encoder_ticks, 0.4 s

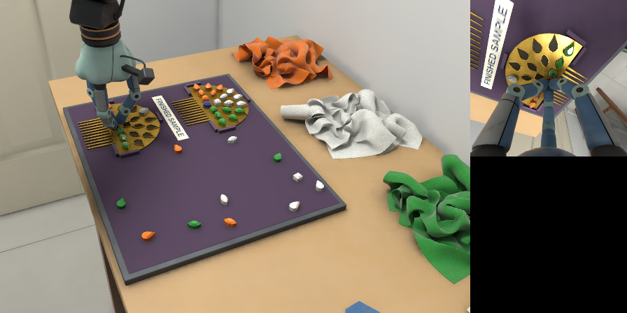R joints -37 39 93 -8 41 -136, 409 331 837, 0 0 -100, -100 1 0, 3, tips 0 -10 147, 8 5 147, -8 5 147. Torso joints 251. Base. Camera 278 -388 1335, 36 69 -63, 90 -43 3
1624,2493,3107,1952,2513,502,3,0,-10,147,8,5,147,-8,5,147,251,0,0,2048

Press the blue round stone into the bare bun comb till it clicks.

1627,2511,3103,1950,2500,502,4,0,-10,146,8,5,146,-8,5,146,251,0,0,2048
